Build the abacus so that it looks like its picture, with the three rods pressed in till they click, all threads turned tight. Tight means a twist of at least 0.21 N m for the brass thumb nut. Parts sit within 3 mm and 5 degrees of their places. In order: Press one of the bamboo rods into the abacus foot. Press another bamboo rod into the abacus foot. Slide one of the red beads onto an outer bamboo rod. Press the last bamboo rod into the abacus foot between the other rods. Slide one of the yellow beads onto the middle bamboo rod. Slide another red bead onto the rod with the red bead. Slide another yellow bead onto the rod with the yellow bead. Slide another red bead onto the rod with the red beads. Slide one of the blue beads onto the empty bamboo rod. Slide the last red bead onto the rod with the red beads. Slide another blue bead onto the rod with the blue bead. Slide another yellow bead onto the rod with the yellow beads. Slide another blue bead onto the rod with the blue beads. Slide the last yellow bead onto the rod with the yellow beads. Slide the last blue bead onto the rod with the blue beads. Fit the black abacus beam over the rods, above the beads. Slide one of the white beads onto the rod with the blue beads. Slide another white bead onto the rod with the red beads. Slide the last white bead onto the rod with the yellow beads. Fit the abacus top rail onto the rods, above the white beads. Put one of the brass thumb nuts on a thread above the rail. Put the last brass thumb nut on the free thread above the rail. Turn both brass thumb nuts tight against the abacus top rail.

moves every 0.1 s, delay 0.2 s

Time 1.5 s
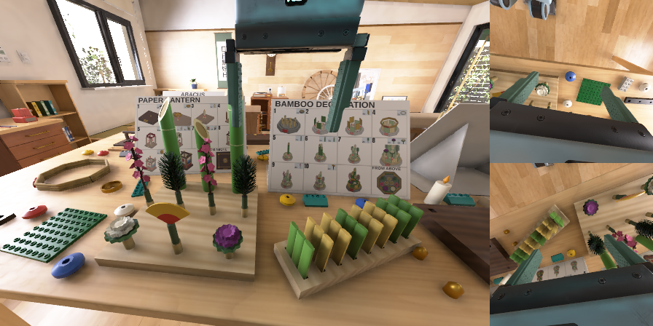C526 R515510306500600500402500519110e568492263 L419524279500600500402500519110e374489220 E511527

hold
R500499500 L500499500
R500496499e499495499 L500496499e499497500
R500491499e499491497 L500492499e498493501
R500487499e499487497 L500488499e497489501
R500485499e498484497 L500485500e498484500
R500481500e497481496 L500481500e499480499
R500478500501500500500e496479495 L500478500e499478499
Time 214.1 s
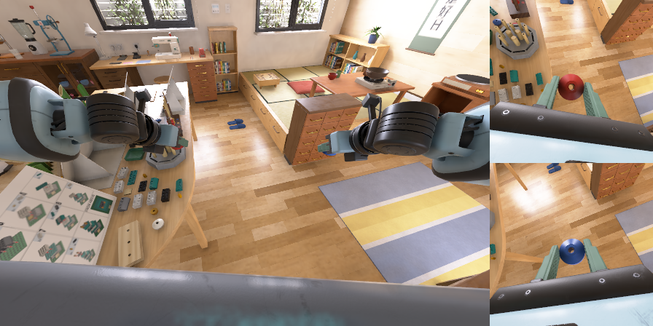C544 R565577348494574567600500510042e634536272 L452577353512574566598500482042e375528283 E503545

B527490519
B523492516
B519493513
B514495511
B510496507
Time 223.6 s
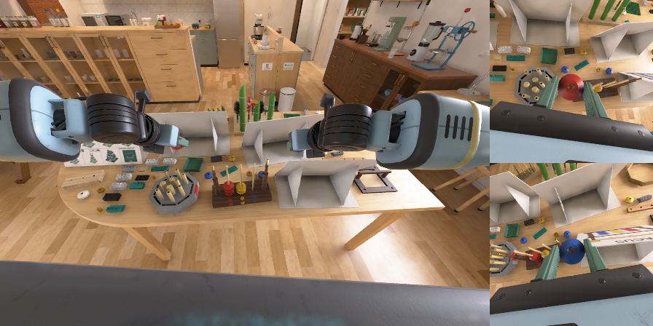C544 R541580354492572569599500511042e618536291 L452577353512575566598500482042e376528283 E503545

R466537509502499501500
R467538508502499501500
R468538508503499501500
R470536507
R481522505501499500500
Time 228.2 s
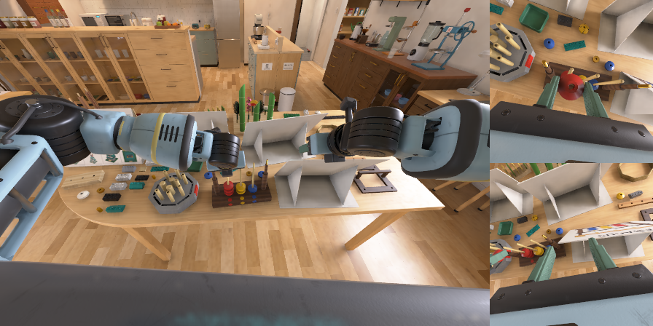C544 R557579349493574567600501510059e630538279 L486608355492584554599500514042e418538312 E503545

R500501501
hold
hold
hold
L498500517
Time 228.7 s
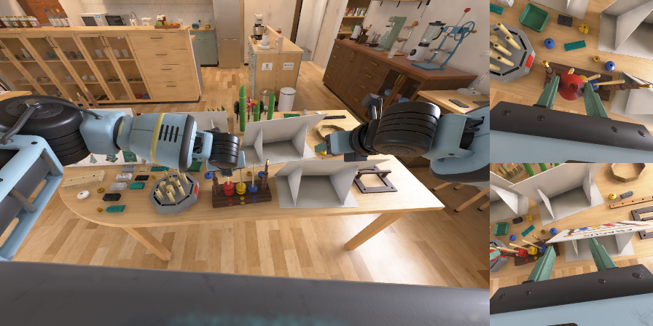C544 R564577347493574567600501509059e635538272 L486608355493584553599500514042e418539312 E503545

L495502531
L495508523
L498515508
L500527501
L500537500
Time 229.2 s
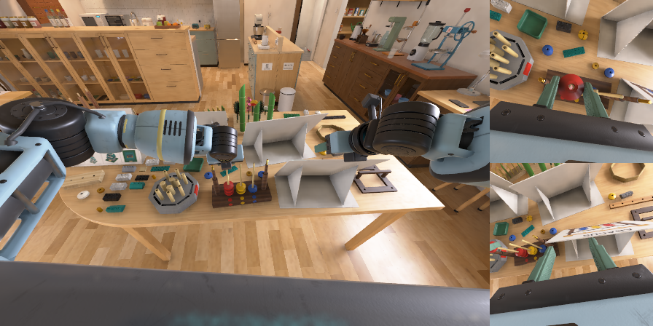C544 R564577347494574567600501509059e634538272 L485609363492584553599500514042e418540313 E503545

L500544500
L500545500501500500500
L500541500
L500534500500500500510e508517499
L500520500
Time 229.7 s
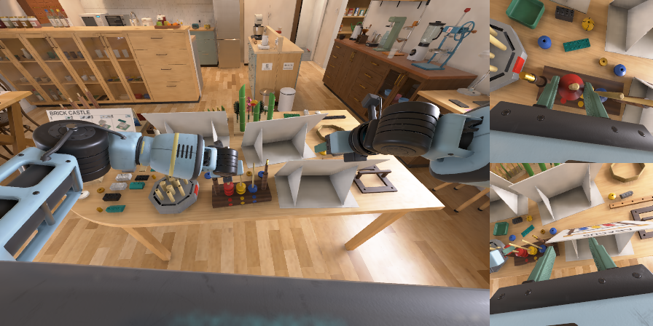C544 R564577347494574567600501509059e634538273 L485629364492584554599500514042e421552313 E503545

hold
hold
hold
hold
L501482488
L502464477501501500500
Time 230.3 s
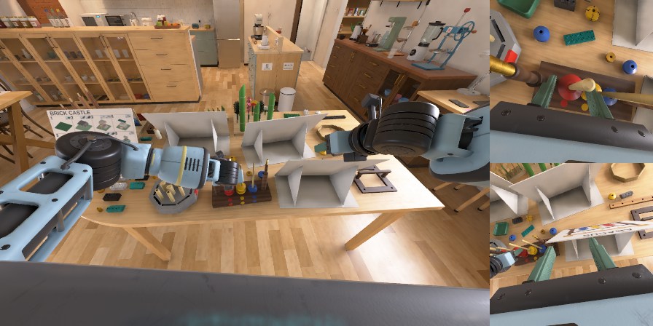C544 R564577347494574567600501509059e634538273 L485638364492584553599500514052e424557313 E503545

L495457476501502500500
L485461481501503500507
L473464489502505500500
L464466494503507500500
L460467497504508500500
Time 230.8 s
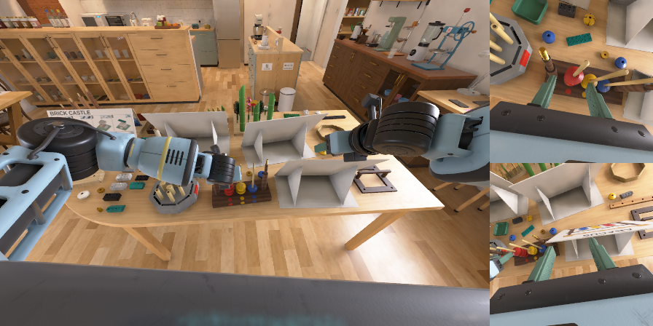C544 R564577347493574567600501509059e634538273 L482622355494583555599500511055e415547312 E503545

L460466497504508500500e454477474
L465465497503508500500
L469462498503508500500
L474457498504508500500
L478453499504508500500
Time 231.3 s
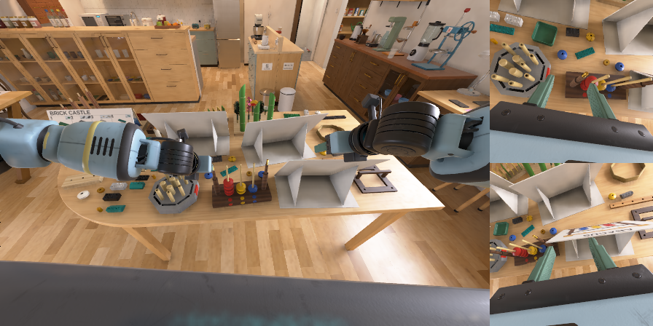C544 R564577347493574567600501509059e634538273 L463604353502579561600499497059e391535299 E503545

L481452499504508500500
L484455499503507500500
L491472499502504500500
L497490500
R501501500499500500500 L500499501
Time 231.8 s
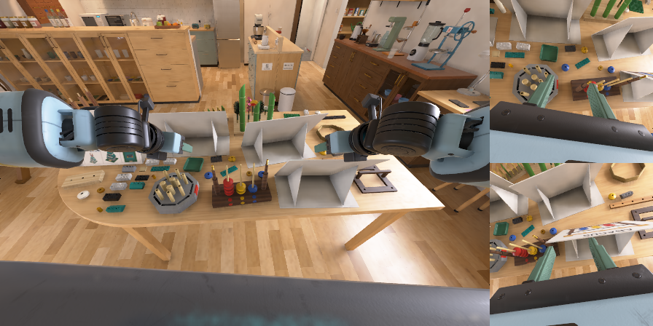C544 R564577347493574567600501509059e634538273 L451579352512575566598500482059e375527283 E503545

hold
R500499500
hold
hold
hold
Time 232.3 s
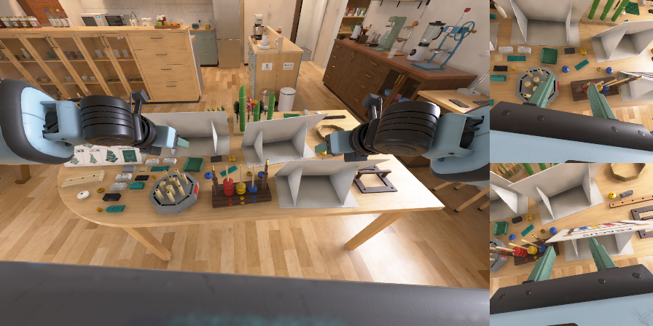C544 R564577347493575566600501509059e634538273 L450577352513574566598500481059e374527282 E503545

L499501500
hold
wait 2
B500501502
B500503506
B501507513
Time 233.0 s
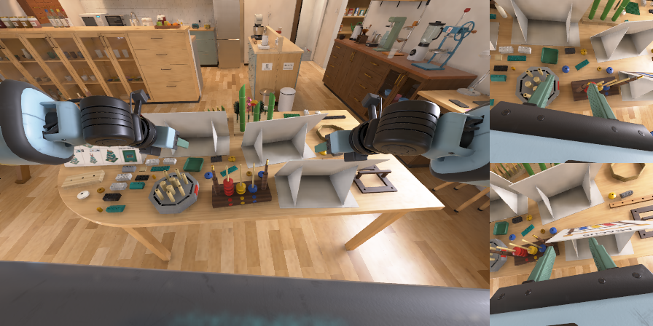C544 R564577347493575566600501509059e634538273 L450577352512574566598500481059e374527281 E503545

B502511521
B502515529
B503518536
B503522542
B503525548
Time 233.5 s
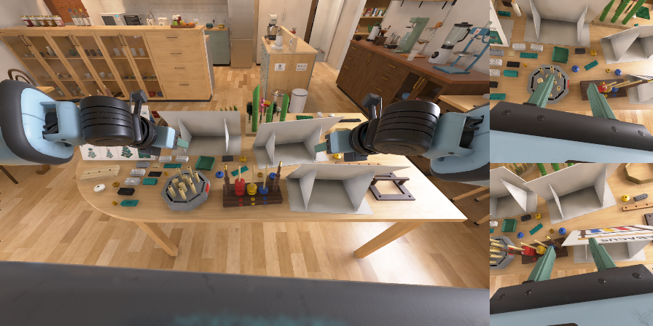C544 R564577347493575566600501509059e636538271 L450577352512574566598500481059e376527283 E503545

B503527553
B504530558
L500500500 B504532563
Le501496500 B504534567
B504536571
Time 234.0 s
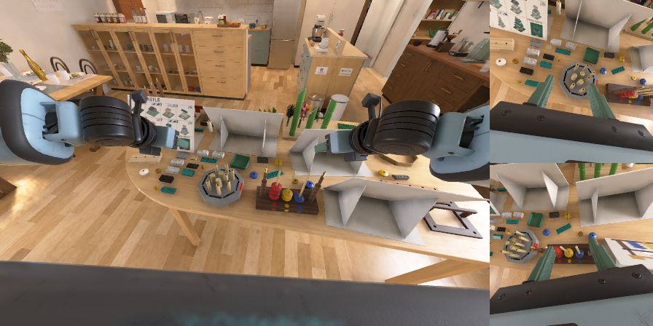C544 R564577347493575566600501509059e637538269 L450577352512574566598500481059e377527284 E503545

B504538573
B504539575
B504539576
B504539577
B504539577
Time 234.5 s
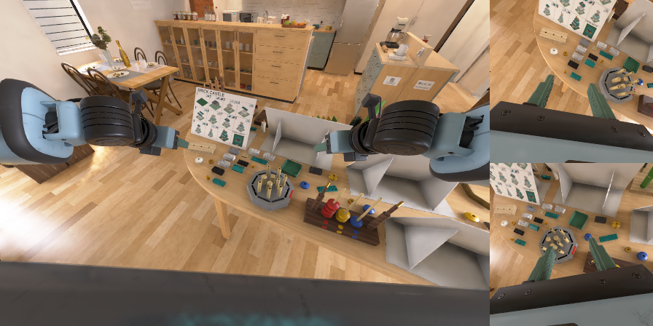C544 R564577347493575566600501509059e638538268 L450577352512574566598500481059e378526284 E503545

B504539576
B504538574
B504537572
B504535569
B503533565
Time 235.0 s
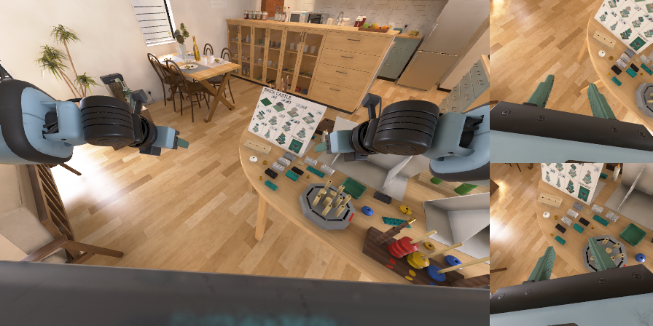C544 R564577347494575566600501509059e638538268 L450577352513574566598500481059e378526284 E503545

B503531561
B504529556
B504526551
B503523545
B503520539
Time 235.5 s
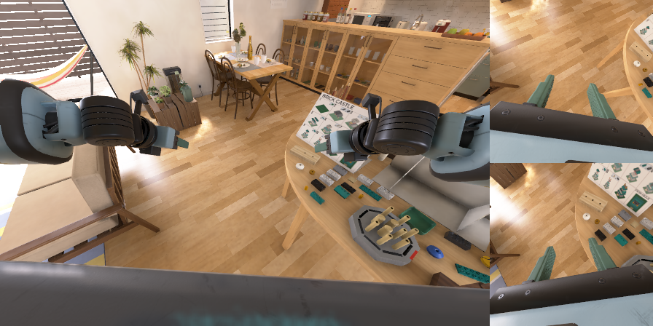C544 R564577347494575566600501509059e637538270 L450577352513574566598500481059e377526284 E503545

B502517532
B502513526
B501509518
B501505510
hold
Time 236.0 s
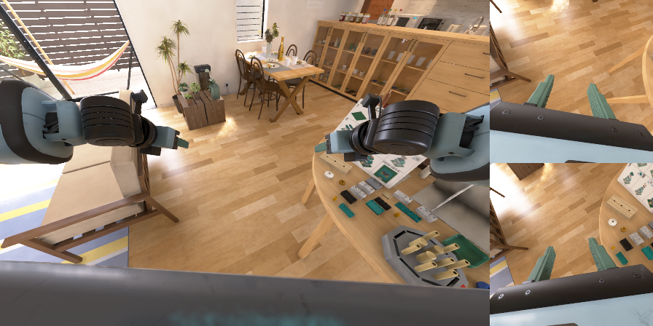C544 R564577347494575566600500509059e635538273 L450577352513574566598500481059e375526281 E503545

B502501500
B506502498
B510504496
B513505495
B516506493
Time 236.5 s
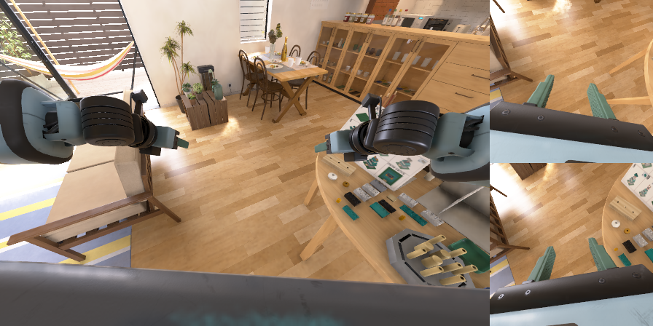C544 R564577347493575566600501509059e634538273 L450577352512574566598500481059e374526281 E503545

B519508492
B523509490
B526510489
B530511488
B533513487
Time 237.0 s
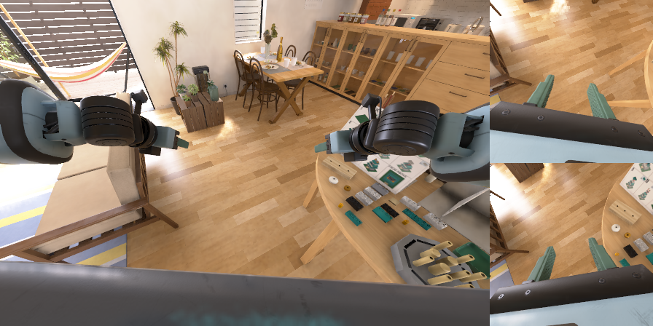C544 R564577347493575566600501509059e634538273 L450577352512574566598500481059e374526282 E503545

B536514485
B539515483
B542516482
B545517482
B548518481
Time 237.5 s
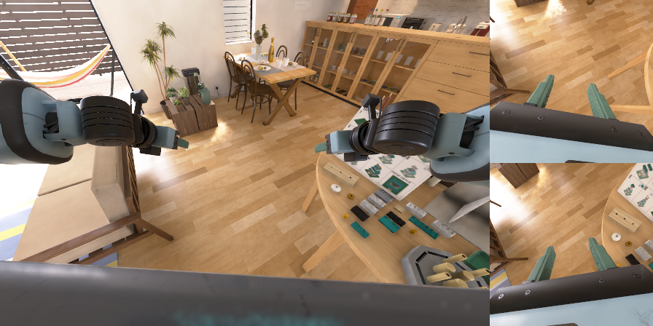C544 R564577347493575566600501509059e635538272 L450577352512574566598500481059e375526279 E503545

B550518479
B552519478
B555520477
B557521476
B560522475
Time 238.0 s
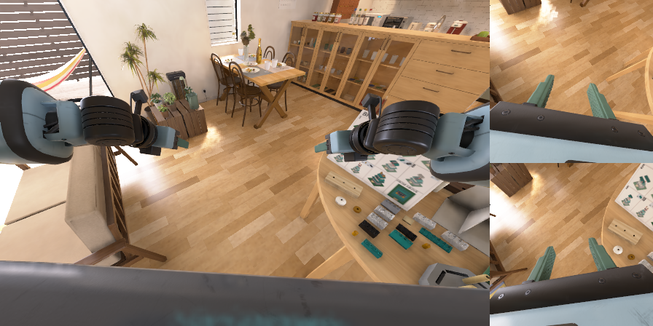C544 R564577347493575566600501509059e635538271 L450577352512574566598500481059e375526278 E503545

B562523474
B563524474
B565524473
B566524473
B568525472
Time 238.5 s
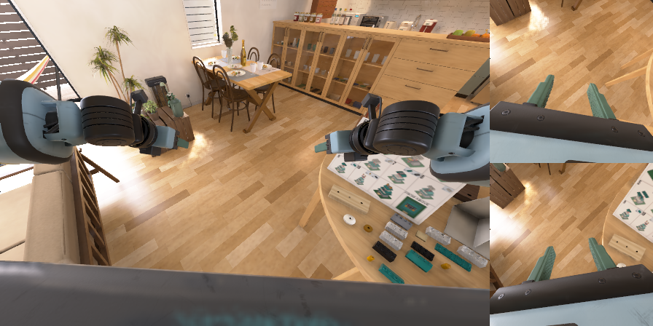C544 R564577347493575566600501509059e635538270 L450577352512574566598500481059e375526277 E503545

B568525472
B570525471
B570526470
B572526470
B572526470
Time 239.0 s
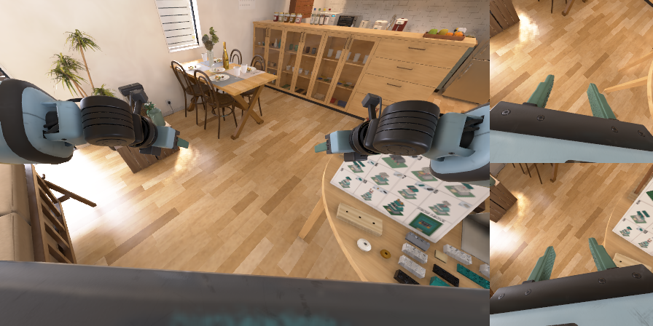C544 R564577347493575566600501509059e635538270 L450577352512574566598500481059e375526276 E503545

B572526470
B572527470
B573527470
B572526470
B572526470
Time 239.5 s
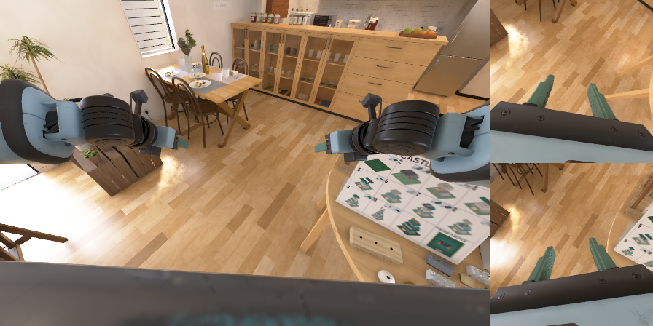C544 R564577347493575566600501509059e635538270 L450577352512574566598500481059e375526276 E503545

B571526470
B571526471
B569525472
B569525472
B568525472
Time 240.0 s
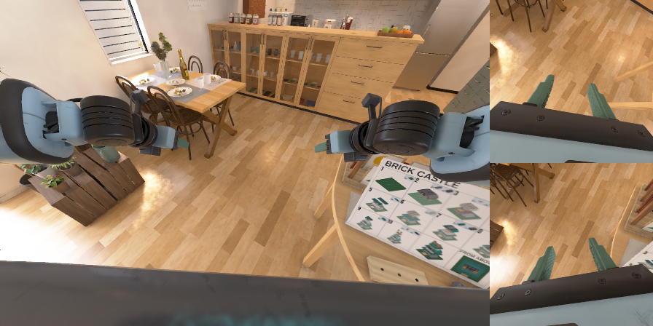C544 R564577347493575566600501509059e635538270 L450577352512574566598500481059e375526276 E503545

B566524472
B564523473
B561523474
B560523475
B558522476
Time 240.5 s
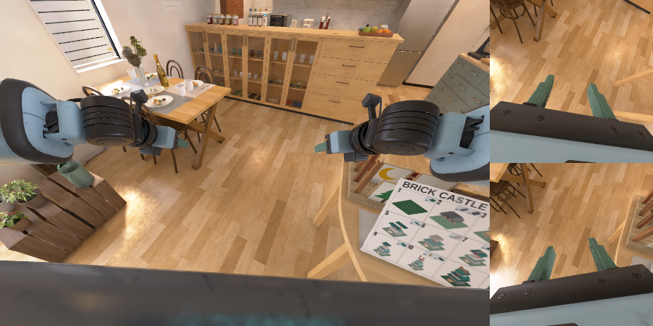C544 R564577347493575566600501509059e635538270 L450577352512574566598500481059e375526277 E503545

B557521477
B554520477
B552519478
B549518480
B546517481
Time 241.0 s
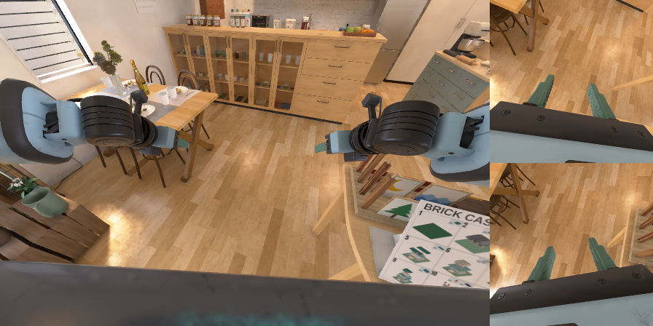C544 R564577347493575566600501509059e635538271 L450577352512574566598500481059e375526277 E503545

B544517482
B541516483
B538514484
B534513485
B531512487
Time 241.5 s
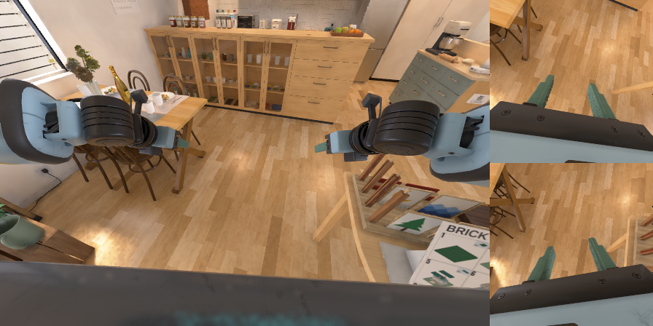C544 R564577347493575566600501509059e635538271 L450577352512574566598500481059e375526278 E503545

B528511488
B525509490
B521508491
B518507493
B514506494
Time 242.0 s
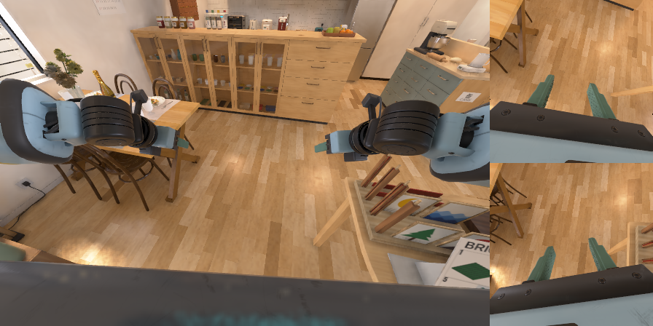C544 R564577347494575566600501509059e635538272 L450577352512574566598500481059e375526280 E503545

B511504495
B508503497
hold
B502501499
B503501498
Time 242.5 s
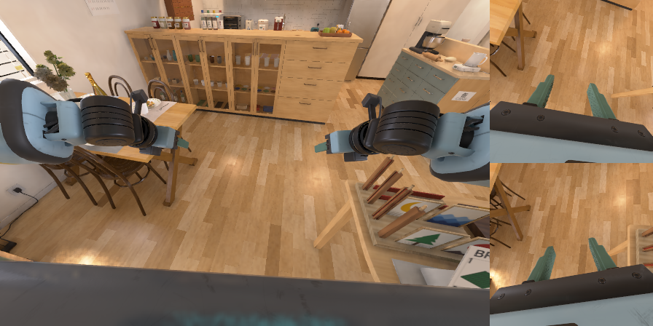C544 R564577347493575566600501509059e634538272 L450577352512574566598500481059e374526281 E503545

B506501496
B510502495
B515503493
B518504491
B521504489
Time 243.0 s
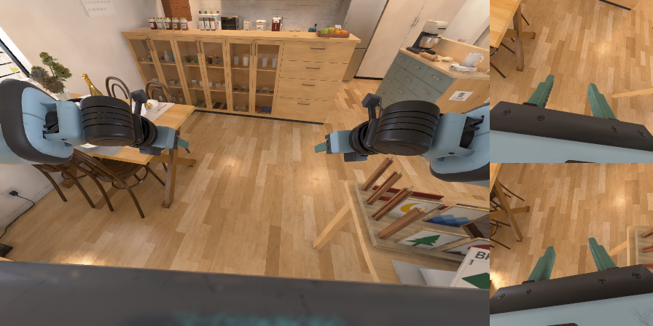C544 R564577347493575566600501509059e634538272 L450577352512574566598500481059e374526281 E503545

B525505487
B528506485
B531506484
B534507482
B538507481
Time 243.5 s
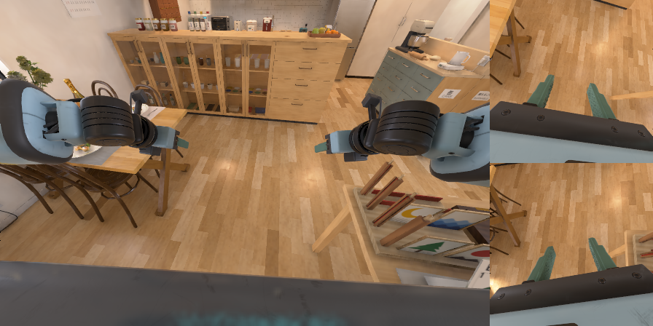C544 R564577347493575566600501509059e634538272 L450577352512574566598500481059e374526279 E503545

B541508479
B543508477
B546509475
B549509474
B553510473
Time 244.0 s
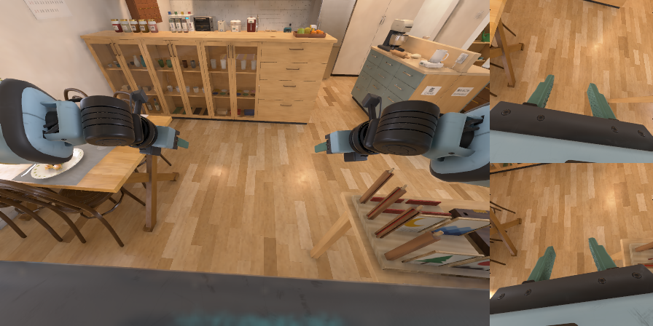C544 R564577347493575566600501509059e634538271 L450577352512574566598500481059e374526278 E503545

B555511472
B557511471
B559511469
B562511468
B564512467
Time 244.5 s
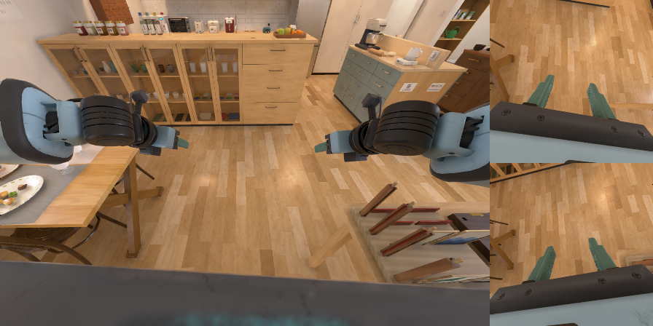C544 R564577347494575566600501509059e635538271 L450577352512574566598500481059e375526277 E503545

B565512466
B567512465
B569512464
B570512464
B572513463
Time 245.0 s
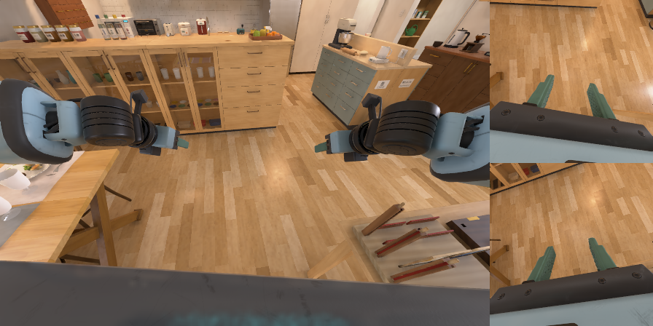C544 R564577347494575566600501509059e635538271 L450577352512574566598500481059e374526276 E503545

B573513462
B574513461
B575513461
B575514461
B576514461
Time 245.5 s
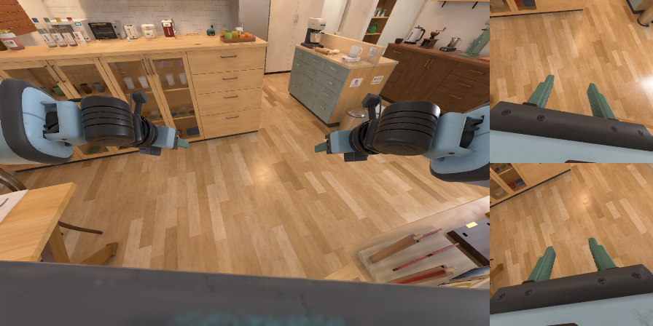C544 R564577347494575566600501509059e635538271 L450577352512574566598500481059e374526276 E503545

B576513461
B576513460
B576513460
B575514461
B574514462
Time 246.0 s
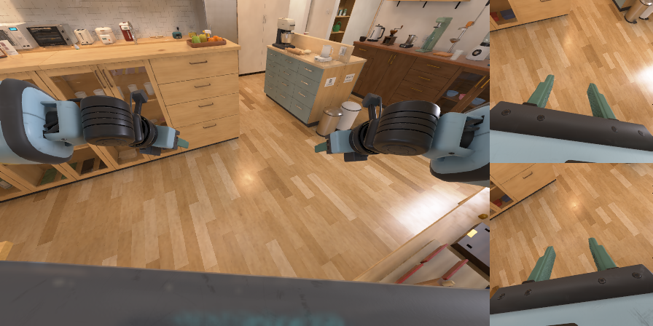C544 R564577347494575566600501509059e635538273 L450577352512574566598500481059e375526282 E503545

B575513461
B574513461
B574513462
B572513463
B571513463
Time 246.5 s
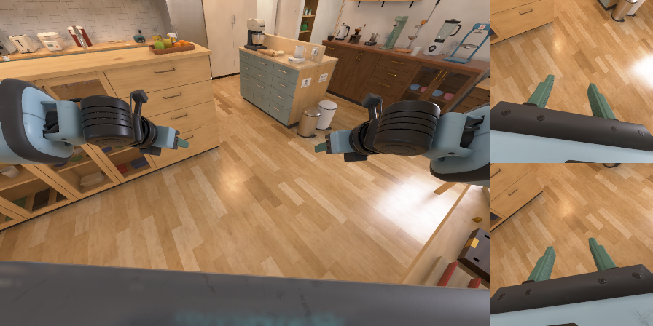C544 R564577347493575566600501509059e634538270 L450577352512574566598500481059e374526276 E503545

B569513464
B567512465
B566512466
B564512467
B562511467
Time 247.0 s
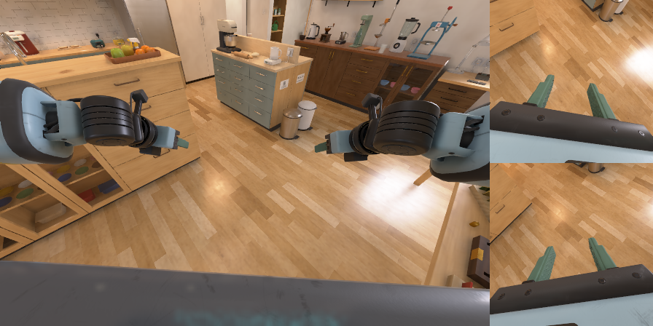C544 R564577347494575566600501509059e635538271 L450577352512574566598500481059e374526276 E503545

B560511468
B558511470
B556511471
B553510472
B550509474
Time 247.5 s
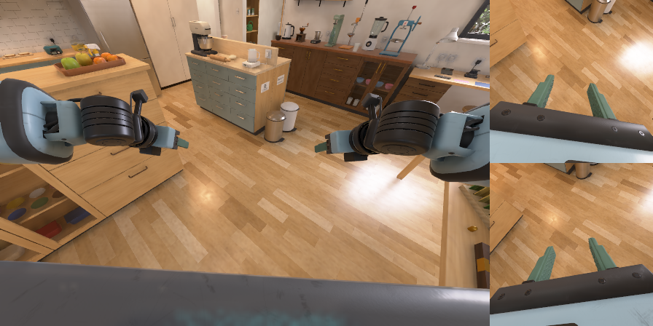C544 R564577347493575566600501509059e634538271 L450577352512574566598500481059e374526277 E503545

B548509476
B545509477
B542508478
B538507480
B535507482
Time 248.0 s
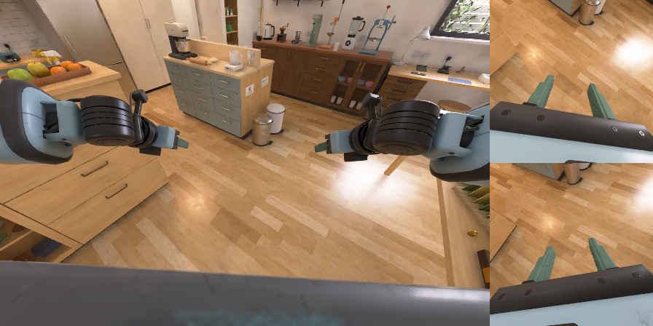C544 R564577347493575566600501509059e634538271 L450577352512574566598500481059e374526278 E503545

B532507483
B529506485
B525505487
B522504488
B519504490
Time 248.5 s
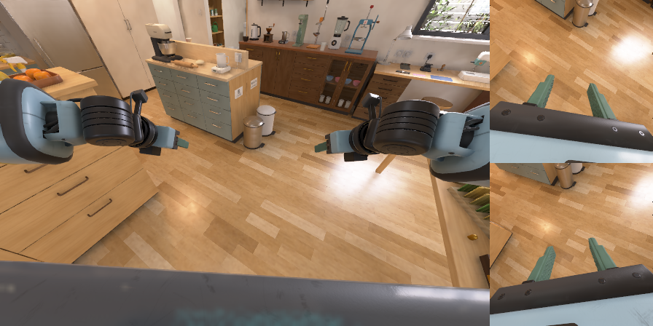C544 R564577347493575566600501509059e635538272 L450577352512574566598500481059e374526279 E503545

B515503492
B511502494
B508502496
B505501498
B503500499
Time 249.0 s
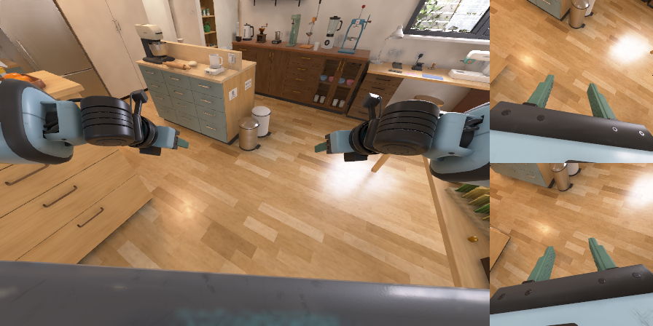C544 R564577347493575566600501509059e634538272 L450577352512574566598500481059e374526280 E503545

B504498497
B509495492
B516492488
B522490484
B528487480
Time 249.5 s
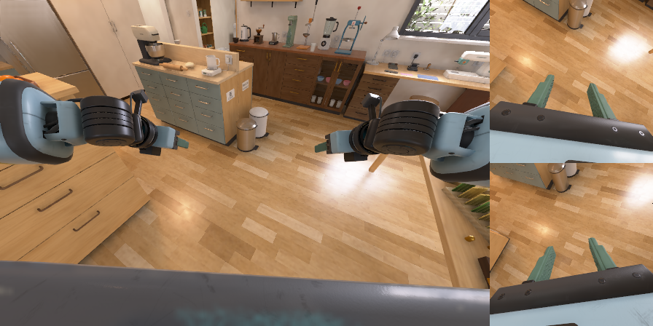C544 R564576347494575566600500509059e634538273 L450577352513574566598500481059e374526281 E503545

B533484476
B537482473
B542480469
B546477466
B550475463
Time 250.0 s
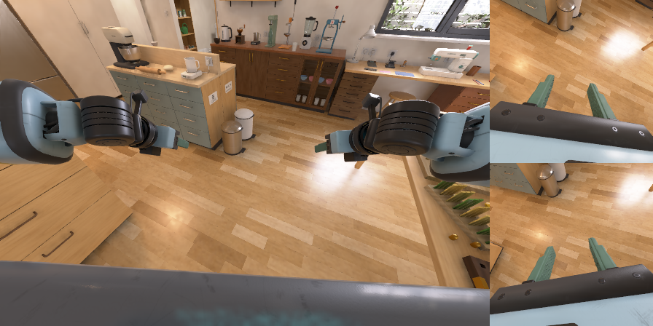C544 R564577347494575566600501509059e633538272 L450577352512574566598500481059e373526278 E503545

B553473461
B556471458
B559470456
B562469454
B563467453
